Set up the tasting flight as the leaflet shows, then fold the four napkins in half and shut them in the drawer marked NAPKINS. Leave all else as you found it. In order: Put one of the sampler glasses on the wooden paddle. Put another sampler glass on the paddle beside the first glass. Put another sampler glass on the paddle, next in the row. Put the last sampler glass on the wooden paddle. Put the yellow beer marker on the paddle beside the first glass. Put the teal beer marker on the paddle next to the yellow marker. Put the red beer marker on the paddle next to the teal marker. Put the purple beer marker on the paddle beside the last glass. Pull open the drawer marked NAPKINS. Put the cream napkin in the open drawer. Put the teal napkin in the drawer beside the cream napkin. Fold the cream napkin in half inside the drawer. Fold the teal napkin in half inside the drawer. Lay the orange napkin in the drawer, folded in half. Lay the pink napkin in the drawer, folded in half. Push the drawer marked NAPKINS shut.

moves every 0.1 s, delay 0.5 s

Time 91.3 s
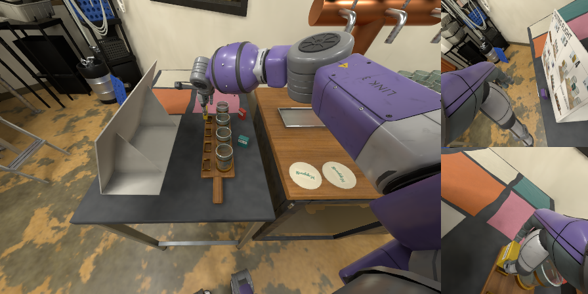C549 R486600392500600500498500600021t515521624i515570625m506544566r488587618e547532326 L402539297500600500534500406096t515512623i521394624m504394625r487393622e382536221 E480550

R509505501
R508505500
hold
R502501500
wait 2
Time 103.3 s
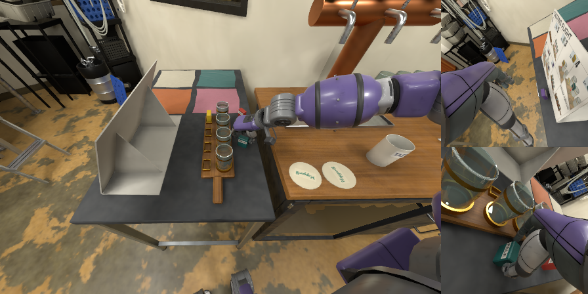C549 R526611357512597523411500546029t515516624i515576625m506544574r490541566e603531306 L402539297500600500534500406096t515512623i521394624m504394625r487393622e382536221 E480550

Rt500510499i501490498m500500498r500500498
Rt501517497i502483496m500500497r500500497
Rt501520496i502481495m500500497
Rt502521495i503480494m500500497r500500497
Rt502522495m500500497r500500497
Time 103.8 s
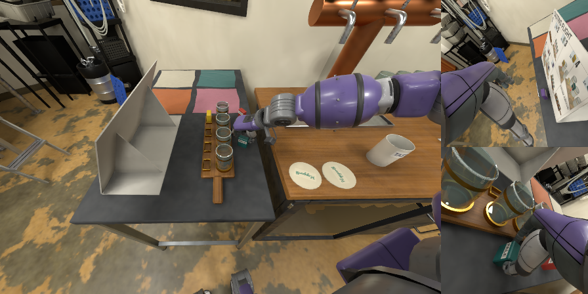C549 R526611357512597523411500546024t515519624i515571626m506544574r490541566e603531306 L402539297500600500534500406096t515512623i521394624m504394625r487393622e382536221 E480550

Rm500500497
Rt501521495m500500497r500500497
hold
R500499500m500500497r500501497
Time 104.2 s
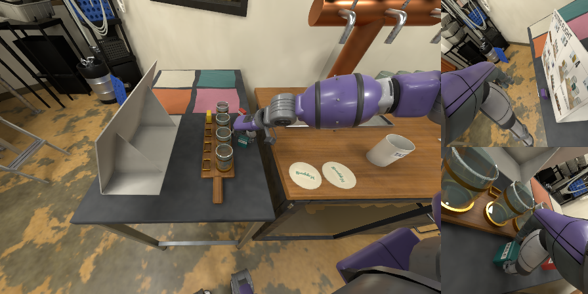C549 R526611357512597523411500546022t515520624i515569625m506544572r490541563e603531306 L402539297500600500534500406096t515512623i521394624m504394625r487393622e382536221 E480550

R500495500
R500490500t502521495m500500497r500501498
R500483500
R500478500
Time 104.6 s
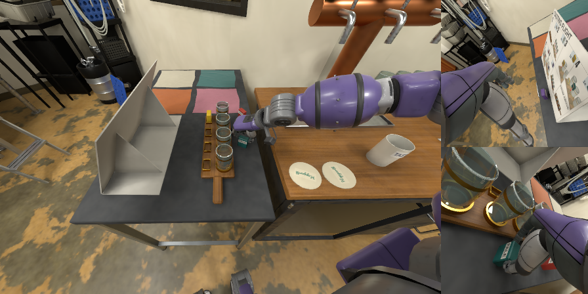C549 R526611357512597523411500546021t515520624i516569625m506544567r490541559e603531306 L402539297500600500534500406096t515512623i521394624m504394625r487393622e382536221 E480550

R500472500m500501499r500501499
R500468500
R500463500e504486495
R500460501
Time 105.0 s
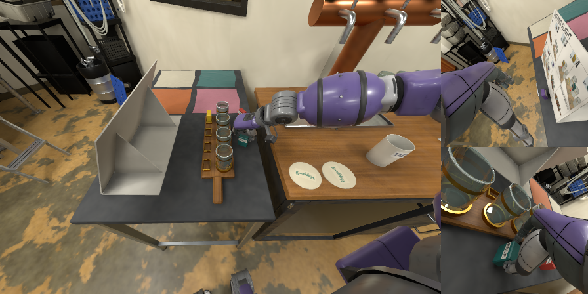C549 R526607357512597523411500546021t515520624i516569625m506544564r490542557e604530305 L402539297500600500534500406096t515512623i521394624m504394625r487393622e382536221 E480550

R499459500
R497464501500501500500
R492476504500507500500
R485489506499513499500
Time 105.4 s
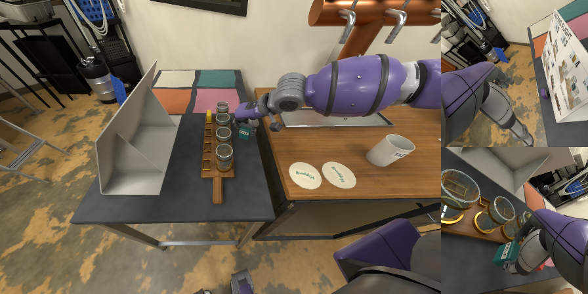C549 R527594357512597523411500546022t515520624i516569625m506545563r490543556e606526303 L402539297500600500534500406096t515512623i521394624m504394625r487393622e382536221 E480550

R480496507499516499500
R479499508500517500500e475488519
R479500508501517501500
R478499508501517500500
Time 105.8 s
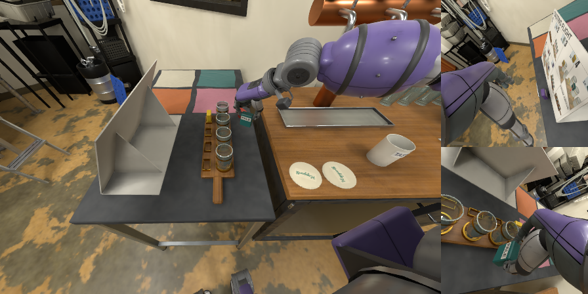C549 R526580357512597523412500547022t515520624i516569625m506545563r490543556e607522301 L402539297500600500534500406096t515512623i521394624m504394625r487393622e382536221 E480550

R479500508500516500500
R478500508500517500500
R479500508501517500500
R479500508501517500500t503521495i502481495
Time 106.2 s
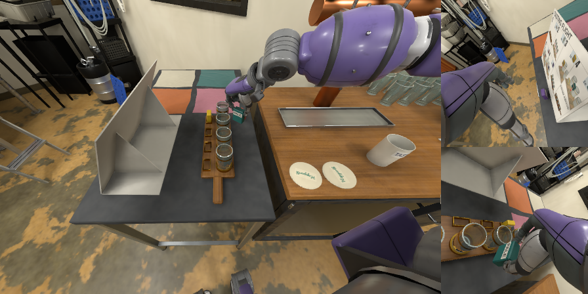C549 R518578360517597519425500566022t515520624i516569625m506545563r490543556e599518308 L402539297500600500534500406096t515512623i521394624m504394625r487393622e383537221 E480550

R479500508500516500500e465494512
R480500508500516500500e464495511
R479500508500517500500e463496509
R479500508500517500500
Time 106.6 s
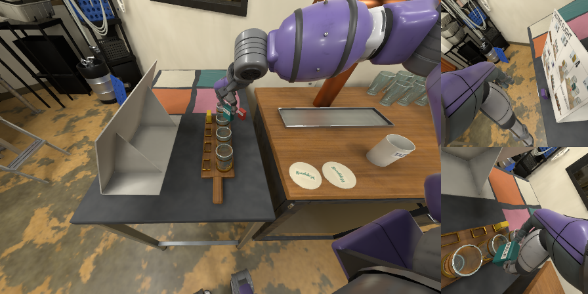C549 R509578363521597514443500582022t515520624i516569625m506545563r490543556e586515315 L402539297500600500534500406096t515512623i521394624m504394625r487393622e382536221 E480550

R479500508500516499500
R479500509501517500500
R481502508501516500500
R483505507500515500500
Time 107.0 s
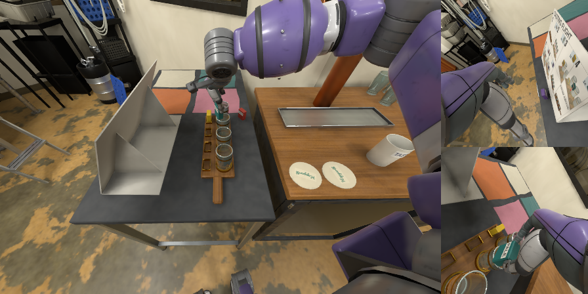C549 R500578367524597508468500595022t516521624i515570625m506545563r490543556e568513321 L402539297500600500534500406096t515512623i521394624m504394625r487393622e382536221 E480550

R490515504500509500500
R496526502
R502532501e495515503
R503533500e497514502
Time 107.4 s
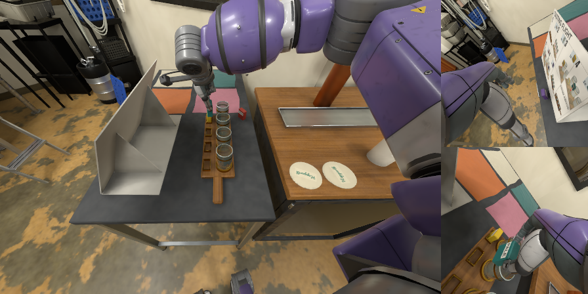C549 R491579370525597502491500600022t516521624i515570625m506545563r490543556e552514324 L402538296500600500534500406096t515512623i521394624m504394625r487393622e383536221 E480550

R502528500e499511501
R501521500
R502518500
R502515500
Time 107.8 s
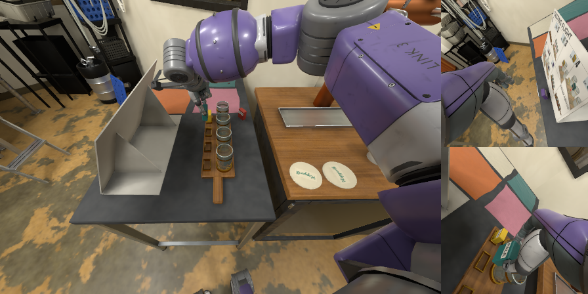C549 R489588371526597500500500600022t516521624i515570625m506545563r490543556e546519325 L402539296500600500534500406096t515512623i521394624m504394625r487393622e382536221 E480550

R501514500
R501509500
R500505500
Rt501521495i503480494
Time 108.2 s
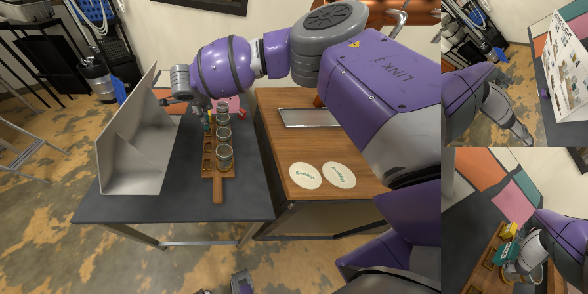C549 R490597371526597500499500600022t516521624i515570625m506545563r490543556e546523325 L402539297500600500534500406096t515512623i521394624m504394625r487393622e383536221 E480550

hold
hold
R501500500500498500500
R502501500500497500500
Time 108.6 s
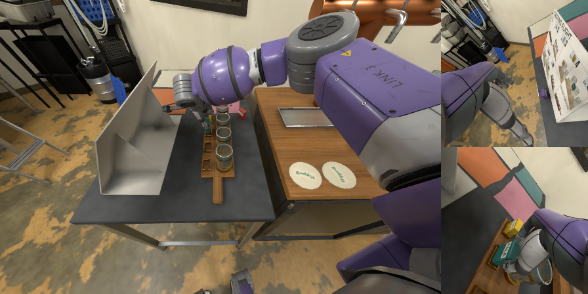C549 R490602371525597500499500600022t516521624i515570625m506545563r490543556e545527325 L402539297500600500534500406096t515512623i521394624m504394625r487393622e383536221 E480550

R502501500500497500500
R500502500
R500503500
R500504500
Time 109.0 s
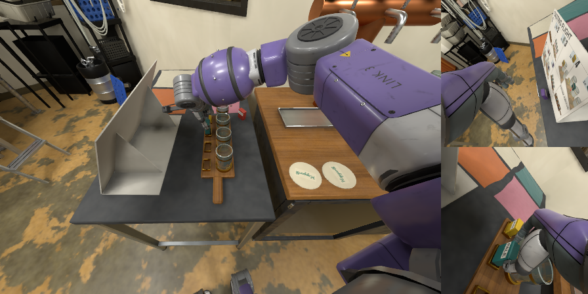C549 R490602371525597500499500600022t516521624i516570625m506545563r490543556e545527325 L402539297500600500534500406096t515512623i521394624m504394625r487393622e382536221 E480550

R500504500
R500505500
R500505500
R500505500
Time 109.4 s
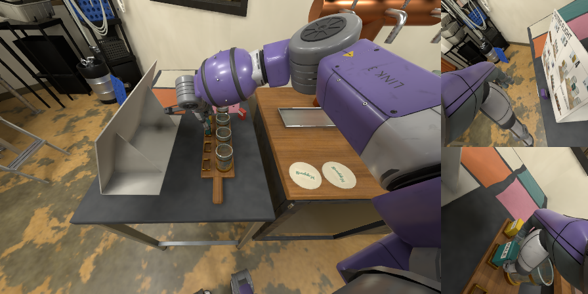C549 R490603371526597501495500600022t516521624i516570625m506545563r490543556e547527325 L402539297500600500534500406096t515512623i521394624m504394625r487393622e382536221 E480550

R500504500
R500504500
R500503500
hold
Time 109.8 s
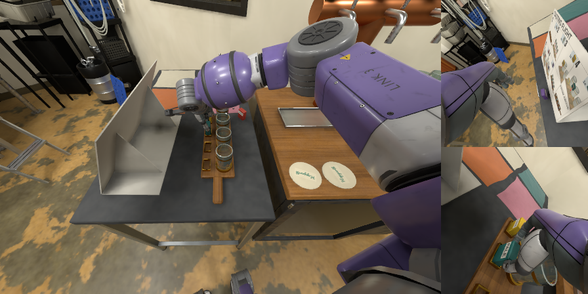C549 R490605371526597501496500600022t516521624i516570625m506545563r490543556e546528326 L402539297500600500534500406096t515512623i521394624m504394625r487393622e382536221 E480550

hold
R500501500t500511498i501490498
Rt501500500i500500501
Rt500499500i500501500
